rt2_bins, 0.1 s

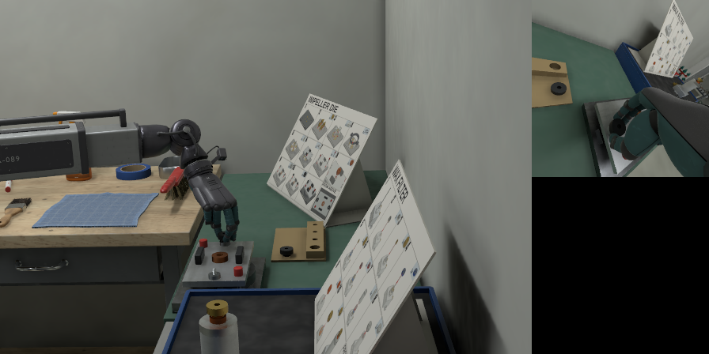R 624 -269 988, 2 1 -100, 7 -100 -1, 22, tips 14 29 121, 24 67 123, 6 67 122, -8 28 65, -17 31 56. Base. Camera -135 -1651 1573, 51 81 -28, 84 -54 -4

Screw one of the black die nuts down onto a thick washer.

0 128 128 128 128 128 83 236 128 128 128 128 128 128 128 128 128 128 128 128 128 128 128 128 128 128
